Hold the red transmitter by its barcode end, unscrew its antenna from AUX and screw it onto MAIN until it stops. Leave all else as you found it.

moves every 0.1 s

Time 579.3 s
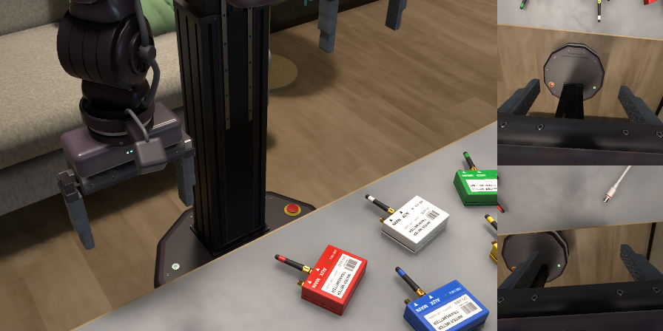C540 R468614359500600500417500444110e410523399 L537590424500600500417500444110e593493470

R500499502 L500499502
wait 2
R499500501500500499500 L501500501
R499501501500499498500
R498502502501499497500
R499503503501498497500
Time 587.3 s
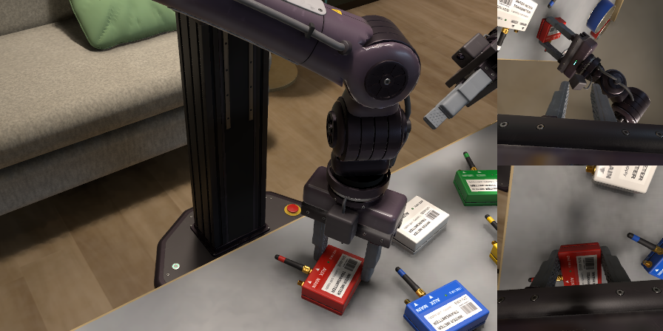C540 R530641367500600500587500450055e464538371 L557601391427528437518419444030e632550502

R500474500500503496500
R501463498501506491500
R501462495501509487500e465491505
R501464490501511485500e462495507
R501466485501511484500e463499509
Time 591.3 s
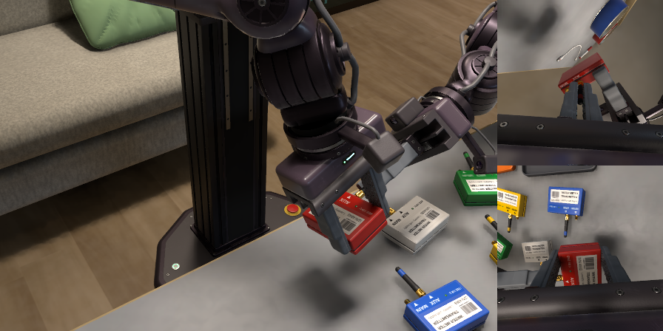C540 R531614356537593498428528437055e434540377 L533611370428528436524424440006e622561473

hold
hold
L500499502508497507500
L500499502516494515500
L501499502519493517500
L501499502520493517500
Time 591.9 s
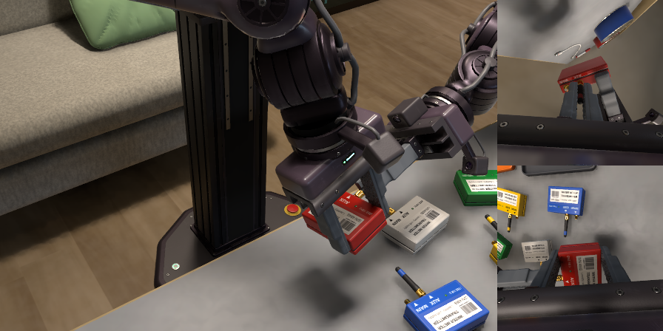C540 R531614356537593498428527437055e434540377 L533611370428528437540442429007e622563474

L501499502520492518500
L501499502519492518500
L501499502519493517500e499506502
L501499502518493516500
L500499502511496510500
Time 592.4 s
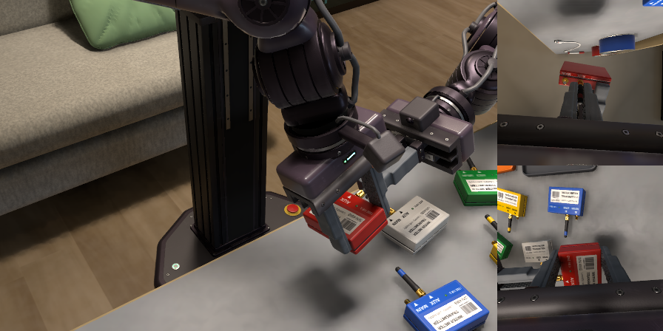C540 R531614356537593498428527437055e434540377 L533611370428527437563487423006e622568476

L500499502
L500499502500500500500
hold
L500499502500500501500
L501499502504499504500
L501499502507497506500
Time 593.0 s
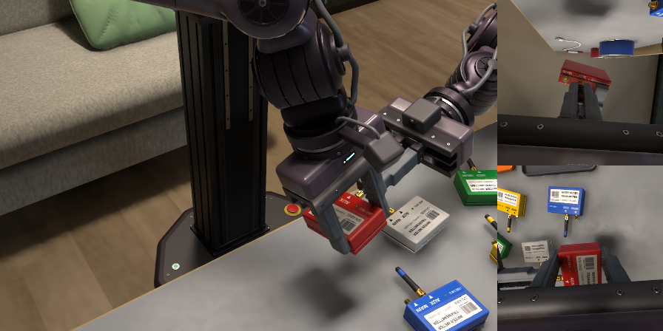C540 R531614356537593498427527437055e434540377 L533611370427527437565496424006e622569476

L501498502505498504500
L500499502
hold
hold
L500499502516494515500
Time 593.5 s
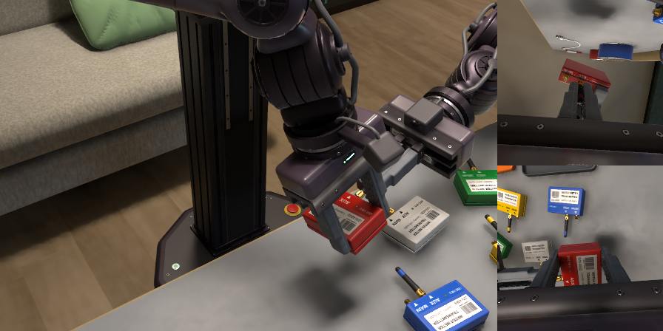C540 R531614356537593498428527437055e434540377 L533611370428527437567506426006e622569477

L500499502533488529500
L501499502538485533500
L501499502538485533500
L500499502539485534500e496514505
L500499502539486534500
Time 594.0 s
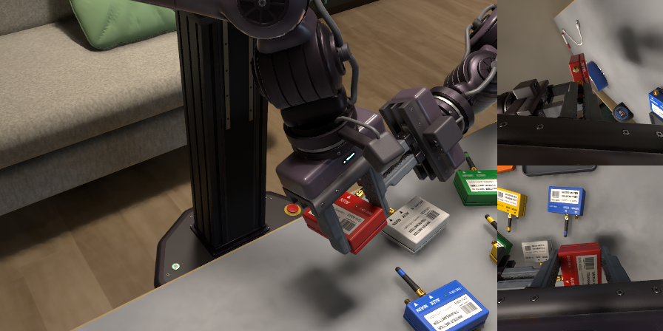C540 R531614356537593498428527437055e434540377 L533611370428528437550585480006e620578480

L500498502539486534500
L500499502539485534500
L500499502539485534500
L500499502538486534500
L500499502538486533500
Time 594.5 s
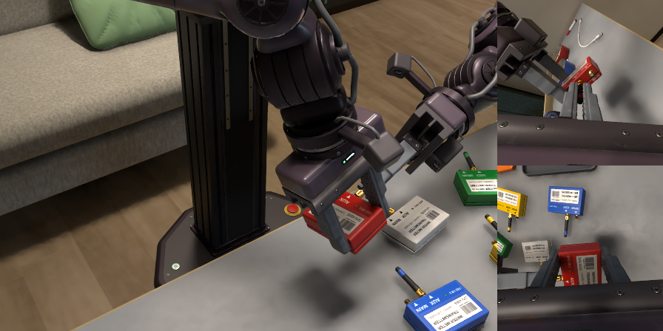C540 R531614356537593498428528437055e434540377 L533611370427527437485583553006e616587483

L500499502539485533500e492512502
L500498502539485534500
L500499502539486534500
L500499502539486534500
L500499502538485534500
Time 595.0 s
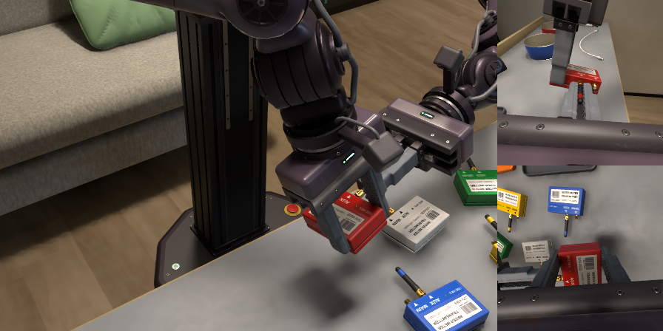C540 R531614356537593498428528437055e434540377 L533611370428527437434501575006e610595485

L500499502538485534500
L501498502539486534500e488511500
L501498502539486534500
L500499501538486534500
L500499502538486534500
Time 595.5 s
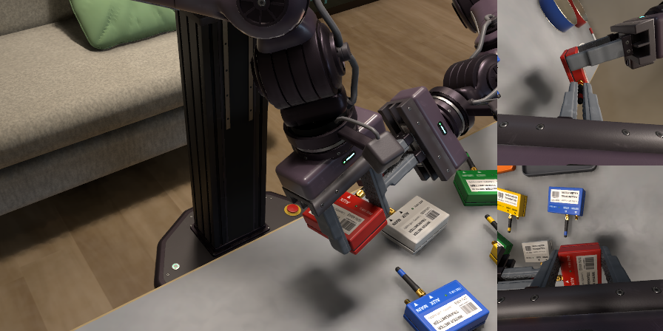C540 R531614356537593498427528437055e434540377 L533611370428527437448419525006e602603486

L500499502539485534500
L501499502539485534500
L501499502536487531510e487508498
L501499501522492519500
L501499501507497507500
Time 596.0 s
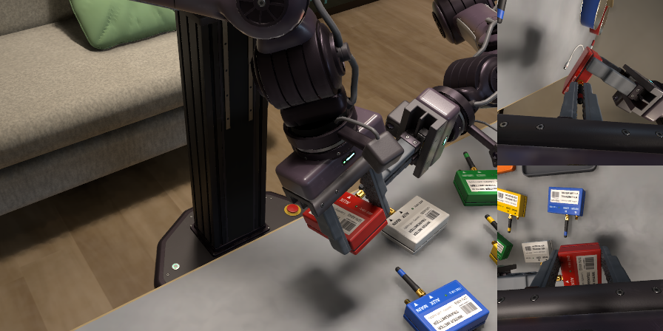C540 R531614356537593498427527437055e434540377 L534611370428528437494406466013e595608486

L500499502
L500499502497501497500
L500499502483507485500
L500499501468512472500
L501499501461514467500
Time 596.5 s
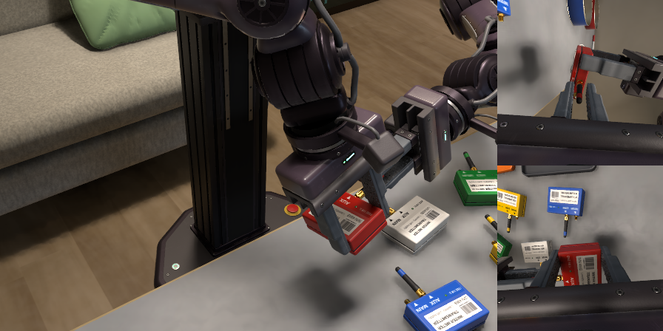C540 R531614356537593498427527437055e434540377 L533611370428528436465406499016e598606487

L501499502460515466500
L500499502460515465500
L500499501460515465500e518484496
L500499501460515466500
L501499502461515466500
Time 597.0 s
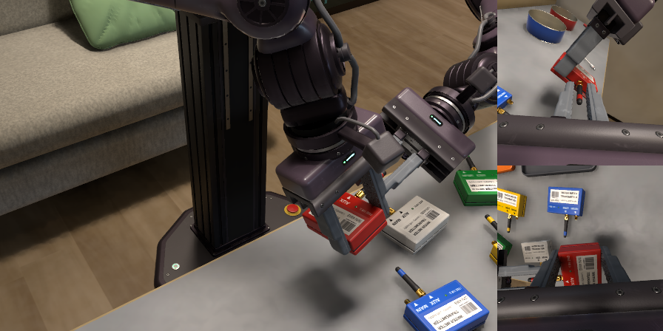C540 R531614356537593498427527437055e434540377 L533611370427527437431472567016e607599486

L500499502461515466500
L500499502460515466500
L500499501460515465500
L501499501460515465500
L500499502460515466500e511482495
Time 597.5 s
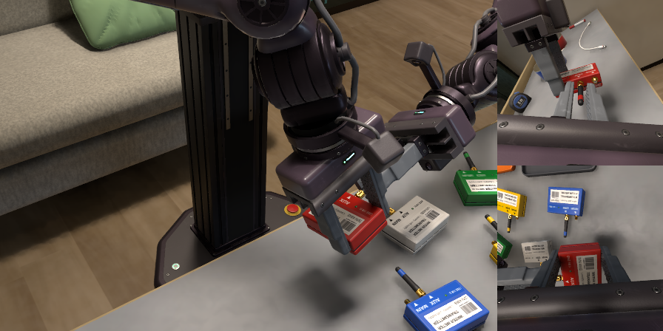C540 R531614356537593498427527437055e434540377 L534611370427528437466566567016e613591484

L500500502460515466500
L500499501460515466500
L501499501460514466500
L501499502460514466500
L500499502460515466500
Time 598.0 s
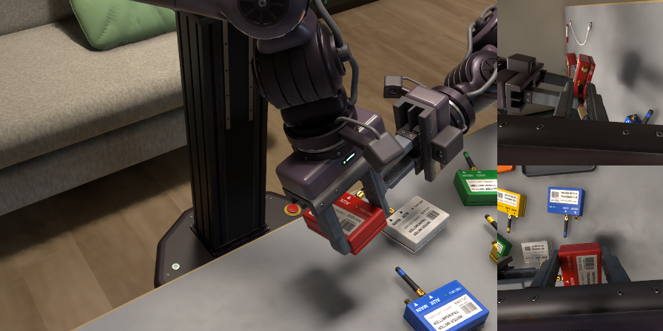C540 R531614356537593498427527437055e434540377 L534611370428527437535594501016e618582482

L500499502460515465500
L500500501461515465500e506481491
L500499501461515466500
L500499501460515466500
L500499502460515466500
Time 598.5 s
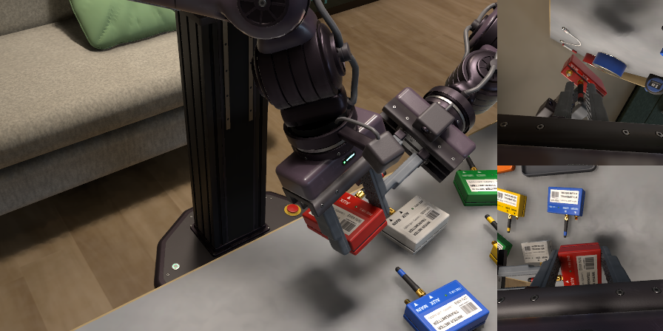C540 R531614356537593498427527437055e434540377 L533611370428527437569528433016e621573478

L500499502460515466500
L500499501460515466500
L500499501460515466500e500481489
L500499501460515465500
L500499502463514468500
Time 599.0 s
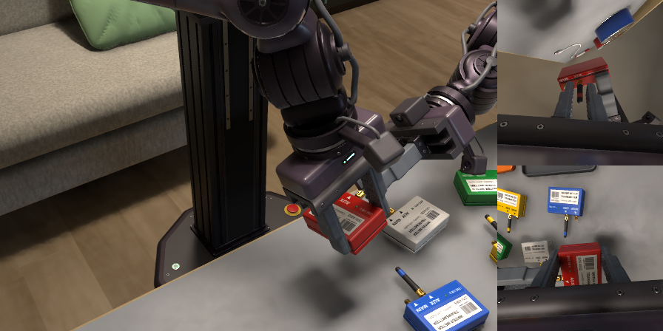C540 R531614356537593498427527437055e434540377 L533611370428527437535435432016e622563474

L500499502477508481500
L501499501492503493500
hold
L500499501500500500483
hold
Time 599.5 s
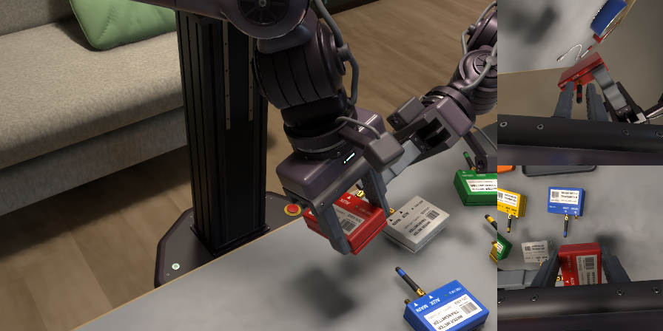C540 R531614356537593498427527437055e434540377 L534611370428527437523423440016e622560473

L500499502
hold
hold
hold
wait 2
L500499501517493515500
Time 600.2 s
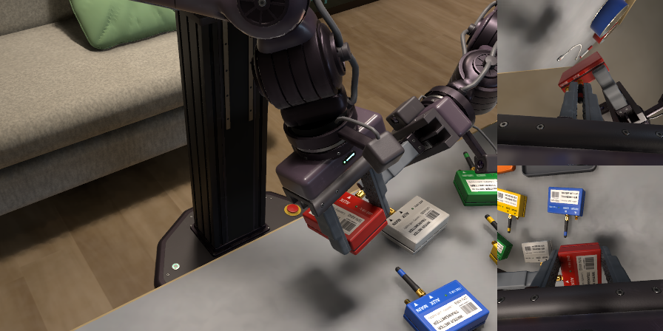C540 R531614356537593498427527437055e434540377 L533611370428528437526426438006e622560473

L500499501534487530500
L501499502539485534500
L501499502539485534500
L500499502539485535500
L500499501539485535500e497515505
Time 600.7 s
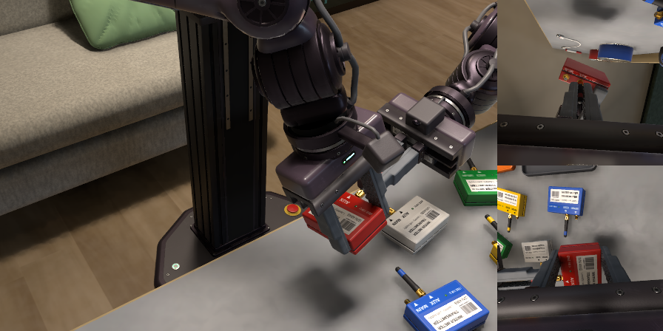C540 R531614356537593498428527437055e434540377 L534611370428527437568515428006e622570477

L500499501540485534500
L500499502540485534500
L500499502539485534500
L500499502539485535500
L500499502539485535500
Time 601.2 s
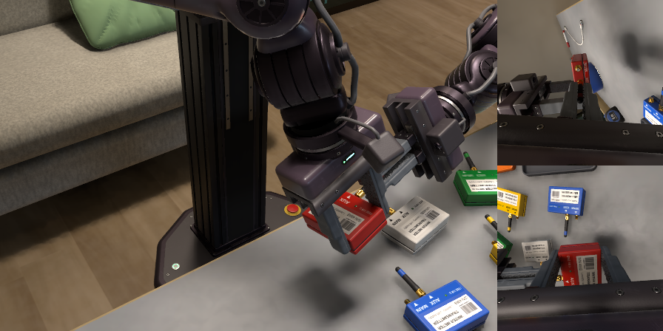C540 R531614356537593498428527437055e434540377 L534611370428527437543590490006e619579481

L500499502539485534500
L500499502540485534500
L499499502540485535500e493513502
L499499502539485535500
L500498502539485534500
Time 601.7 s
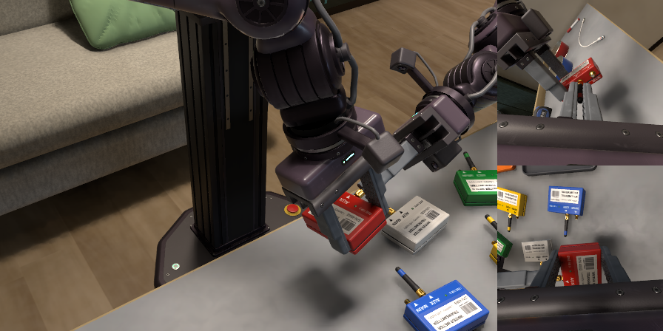C540 R531614356537593499428528436055e434540377 L534611370428527436475575561006e616587484

L500498502540486535500
L500499501540486535500
L500499501539485535500
L500499502539485534500
L500498502539485534500
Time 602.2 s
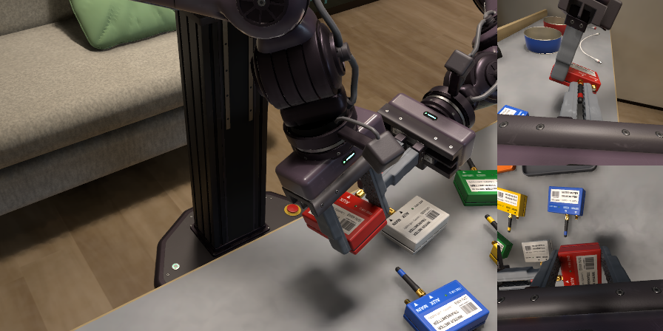C540 R531614356537593498428528437055e434540377 L534611370428528437432486572006e609596486

L500498501540485535500e488512500
L500499501540485535500
L500499501539485535500
L500499502539485534500
L500499502539485534500
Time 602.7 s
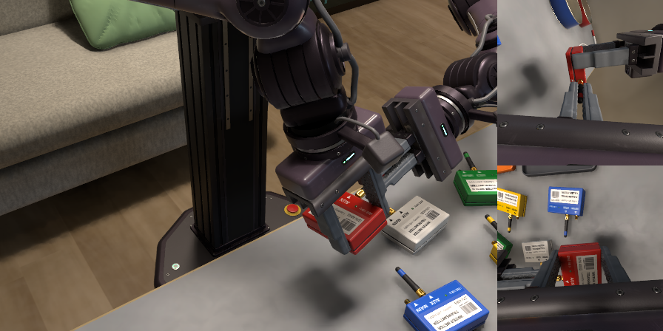C540 R531614356537593498428528437055e434540377 L534611370428528437456411510006e601604487

L500499501539485535500
L500499501537486533510
L501499501523492520500
hold
hold
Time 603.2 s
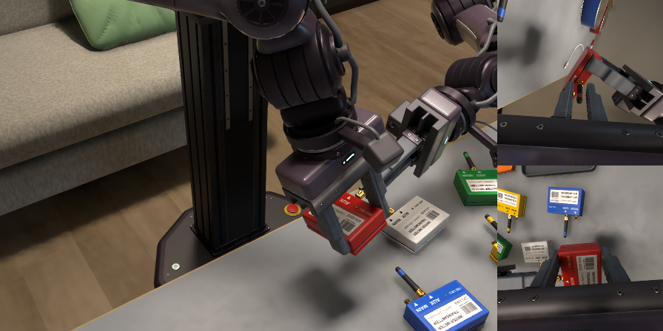C540 R531614356537593498427527437055e434540377 L534611370427527437494406466016e594609486

L500499502
hold
L500499502497500498500e504497499
L500499501483506486500
L500499501468512472500
L501499501461514466500
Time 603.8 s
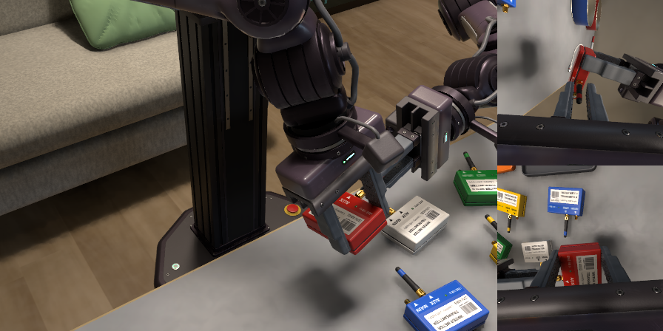C540 R531614356537593498427527437055e434540377 L534611370428527437471405491016e598606487

L501499502460515466500
L501500501461515466500
L500499501460515466500
L500499501460515466500
L501499502460515465500e516483496
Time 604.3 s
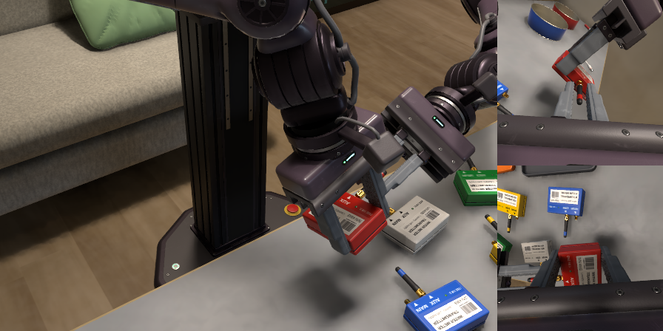C540 R531614356537593498427527437055e434540377 L534611370427527437432462562016e606599486

L500499502460515465500
L500499502460515466500
L500499502460514466500
L501499501460514466500
L501500501460515466500e511482494
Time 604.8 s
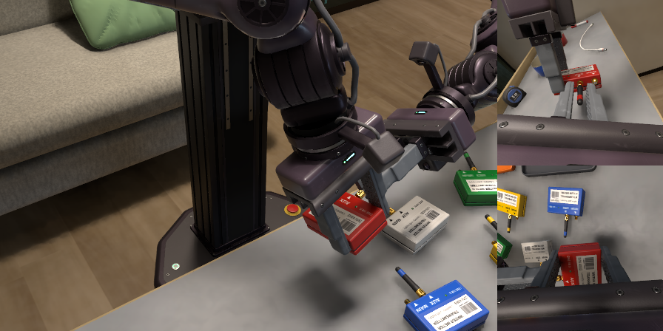C540 R531614356537593498427527437055e434540377 L534611370428527436460558571016e613591485

L501500501461515465500
L500499502460515465500
L500499502460515466500
L500499502460515466500
L500499502460515466500
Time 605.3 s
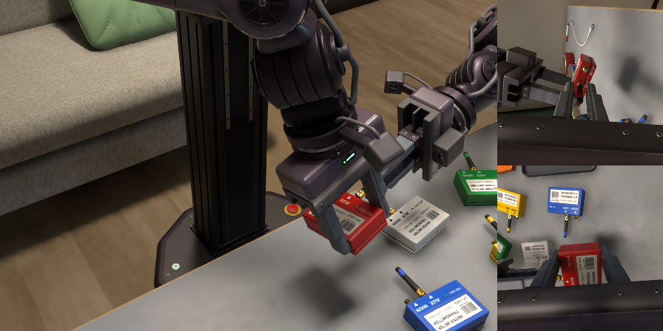C540 R531614356537593498427527437055e434540377 L534611370427527437528595509016e618582482

L500499501460515466500
L500499501460514466500e505482492
L500499501460514465500
L500499502460515465500
L500499502461515466500
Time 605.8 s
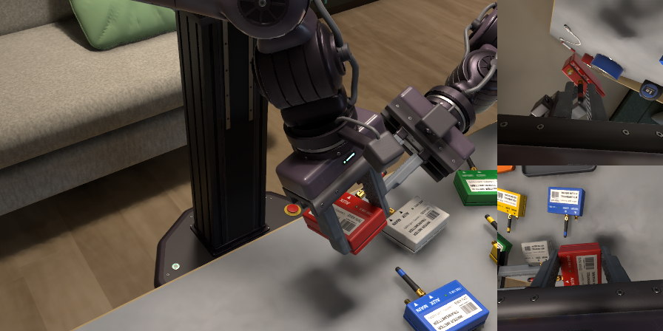C540 R531614356537593498427527437055e434540377 L534611370428527437569537438016e621572478

L501499501461515466500
L500499501460515466500
L500499501460515466500
L500499502460515465500
L500499502463514468500e499482489
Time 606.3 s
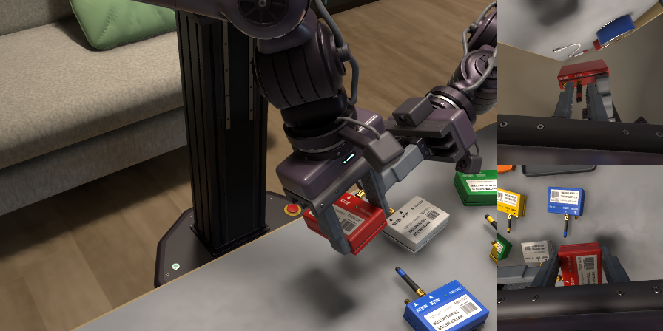C540 R531614356537593498427527437055e434540377 L534611370428527437540442429016e622564475

L500499501477509480500
hold
hold
L500499502500500500483
hold
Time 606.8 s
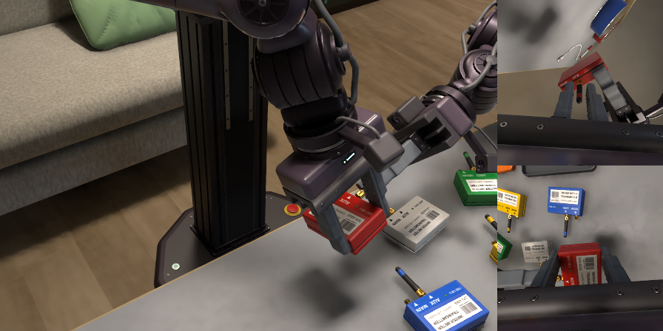C540 R531614356537593498427527437055e434540377 L534611370428528437523423440016e622560473

hold
hold
hold
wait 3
L500499501517493515500
L500499501534487530500
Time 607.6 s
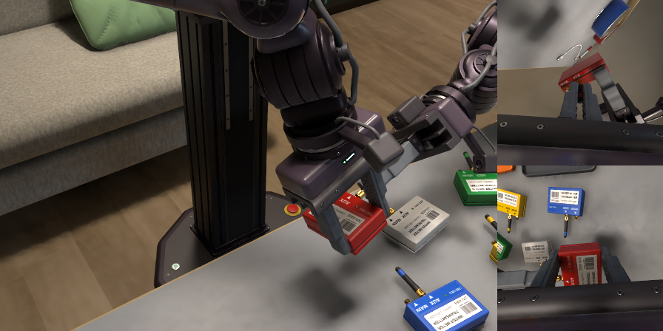C540 R531614356537593498427527437055e434540377 L534611370428528437532432434006e622561473

L501499501539485534500
L501499501539485534500
L500500502539484535500
L500500502539484535500
L500499501539485534500
